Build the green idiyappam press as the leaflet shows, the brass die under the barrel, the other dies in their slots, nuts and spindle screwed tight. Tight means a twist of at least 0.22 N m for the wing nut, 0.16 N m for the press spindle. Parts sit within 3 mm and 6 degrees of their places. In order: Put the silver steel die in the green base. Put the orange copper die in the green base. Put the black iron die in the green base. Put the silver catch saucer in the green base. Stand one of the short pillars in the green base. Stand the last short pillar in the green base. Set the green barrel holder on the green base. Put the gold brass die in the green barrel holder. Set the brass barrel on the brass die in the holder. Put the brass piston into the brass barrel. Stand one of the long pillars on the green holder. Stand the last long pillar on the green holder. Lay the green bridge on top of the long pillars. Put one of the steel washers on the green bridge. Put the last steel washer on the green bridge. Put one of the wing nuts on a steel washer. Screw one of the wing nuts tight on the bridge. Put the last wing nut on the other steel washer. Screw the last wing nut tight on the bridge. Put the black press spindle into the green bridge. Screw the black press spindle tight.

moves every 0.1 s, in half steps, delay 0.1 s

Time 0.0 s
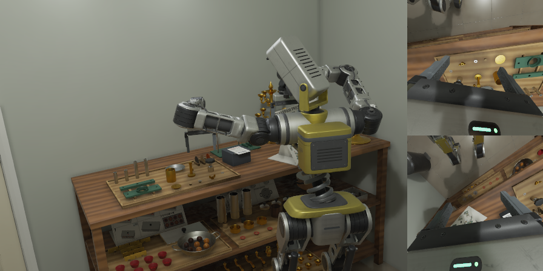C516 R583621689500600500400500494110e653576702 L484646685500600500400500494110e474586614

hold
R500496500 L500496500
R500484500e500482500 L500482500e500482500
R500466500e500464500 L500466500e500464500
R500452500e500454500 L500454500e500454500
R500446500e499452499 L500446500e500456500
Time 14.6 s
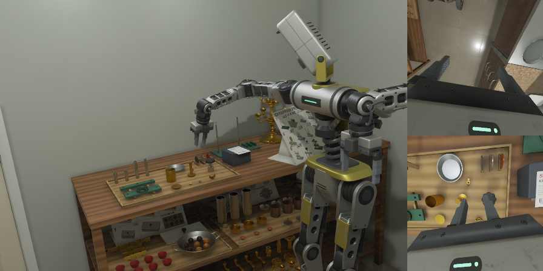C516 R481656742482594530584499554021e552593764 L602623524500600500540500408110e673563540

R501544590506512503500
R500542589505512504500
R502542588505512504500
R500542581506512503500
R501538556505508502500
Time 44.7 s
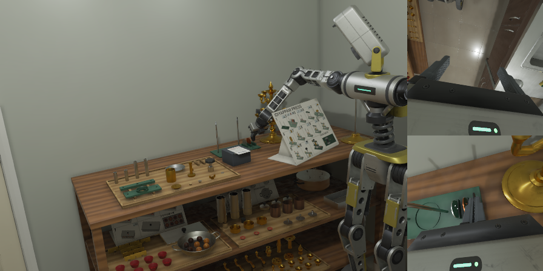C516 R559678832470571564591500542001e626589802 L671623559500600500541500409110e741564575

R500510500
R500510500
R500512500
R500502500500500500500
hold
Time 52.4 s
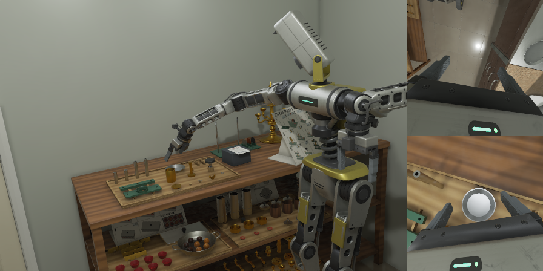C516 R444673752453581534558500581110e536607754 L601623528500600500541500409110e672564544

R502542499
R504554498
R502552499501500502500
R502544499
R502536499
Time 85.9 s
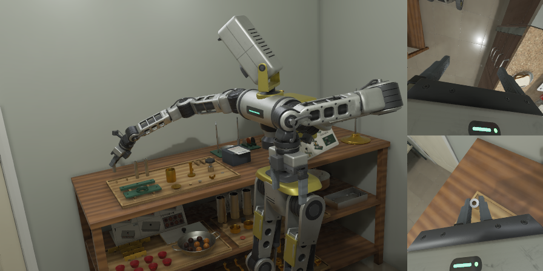C516 R370663725439575524537500593017e473599725 L545623502500600500542500409110e616564519

R577452553500536500500
R582458555500538500500
R586464553500538500500
R586464553500538500500
R586464555500538500500
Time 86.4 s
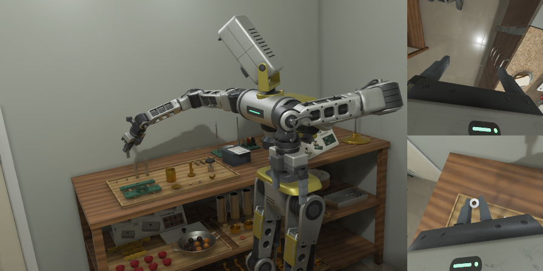C516 R391651738449575542564500576017e487593738 L545623502500600500542500409110e616564519

R587466556499538498500
R589470555499540498500
R592474556501540497500
R595476557502540499500
R597480558500538500500e560498525 Le500500500
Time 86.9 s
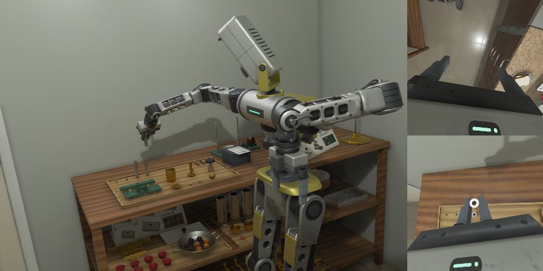C516 R415643752467575557587500550017e501589746 L545623502500600500542500409110e616564519

R600482559500538500500
R599482557499540498500
R599482557499540498500
R601482556499538498500
R602482558500538500500e566498511
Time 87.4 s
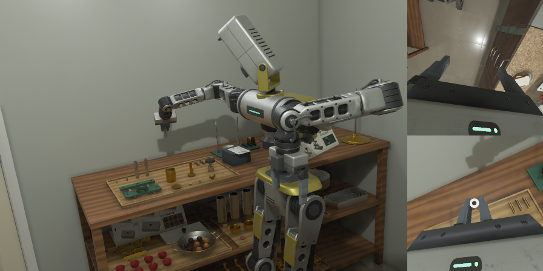C516 R441637767489576565599501517017e518588751 L545623502500600500542500409110e616564519

R599482557500538500500e564502507
R598482555499538498500e558500504
R597482554501538497500e555496501
R599482553502538499500
R599482553500538500500e552480496
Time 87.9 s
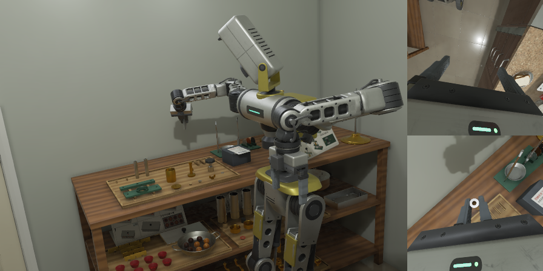C516 R467633782512576564598500482017e534588752 L546623502500600500542500409110e616564519

R600480554500538500500e550460492
R597480554500538500500e545458491
R596480552500538500500e540476491
R589488546500536500500e532488493
R561510532502524499500e521504496
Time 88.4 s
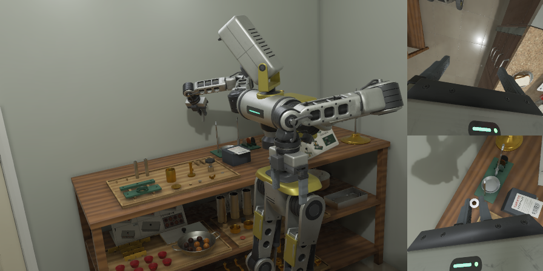C516 R494628796533576556586500449017e547581750 L546623502500600500542500409110e616564519

R528530515502510499500e506506499
R507526505e498504501
R503508501500500500500e498502501
R499500498
hold
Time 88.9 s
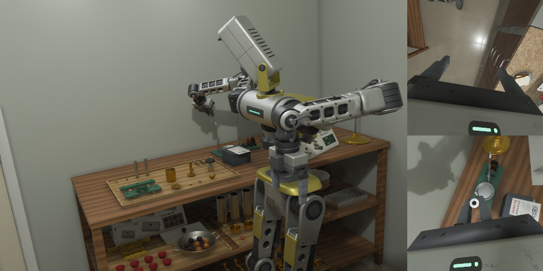C516 R500632799538575554582500442017e548582750 L545623502500600500542500409110e616564519

R501500502
R512498519
R525498535
R529500539
R527502535499500498500
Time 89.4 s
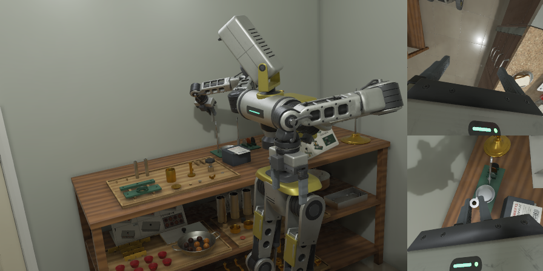C516 R504632805538576554582500442017e550581749 L546623502500600500542500409110e616564519

R516506523
R505510509
R500510500
R500508500
R500508500
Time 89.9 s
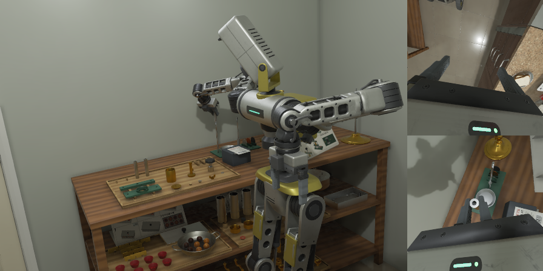C516 R506634808538575553582499442017e550581749 L545623502500600500542500409110e616564519

R500510500
hold
hold
hold
R499508498
R499518498e503514501
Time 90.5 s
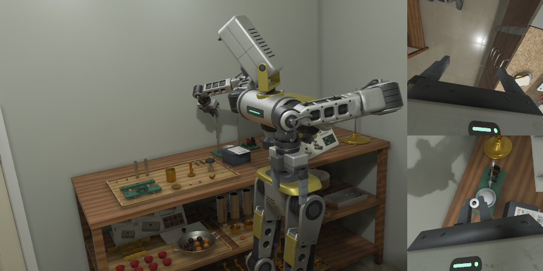C516 R506636808538575553582499442017e549582749 L546623502500600500542500409110e616564519

R499540498
R500560500
R501580497
R499582498
R499584498e485530506
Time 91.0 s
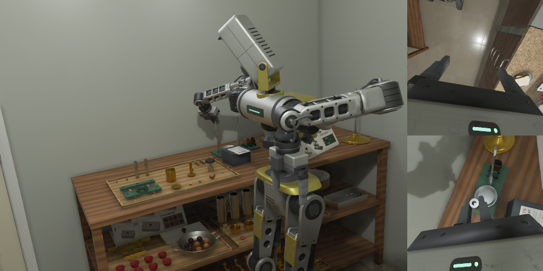C516 R506650808538575554582499442017e547587750 L545623502500600500542500409110e616563519

R499586498e479536504 Le500506500
R499586498e475534504
R499584498e472530503
R499576498e474530502
R499566498e476528501
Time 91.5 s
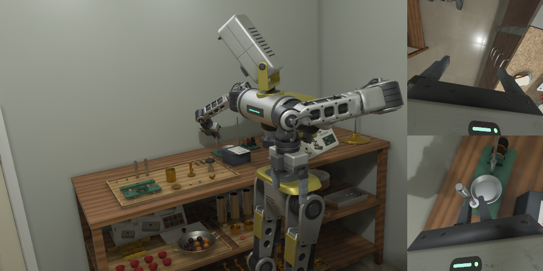C516 R506673808539575554582499442017e540596751 L546623502500600500542500409110e616564519

R499544498e482518500
R499526498e493514499
R499512498e496506500
Re500502500
hold
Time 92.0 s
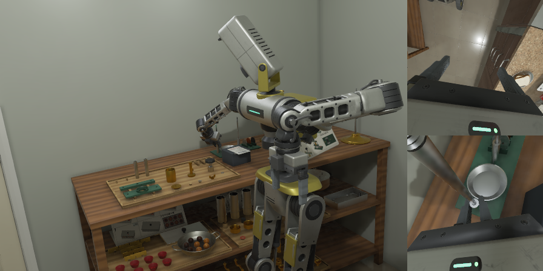C516 R506682808538575554582500442017e537599751 L546623502500600500542500409110e616564519

hold
R499498498500500500513
hold
hold
hold
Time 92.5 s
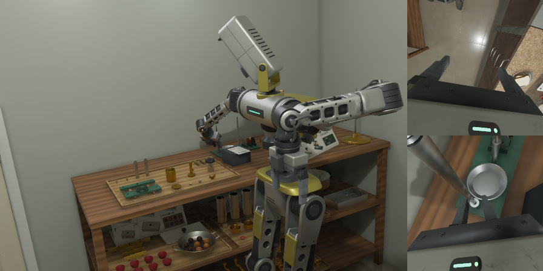C516 R506682808538575554582500442030e538599751 L546623502500600500542500409110e616564519

R499498498
R489478483
R475460464500498500500
R456462441498490501500
R441476425498482501540e498490501
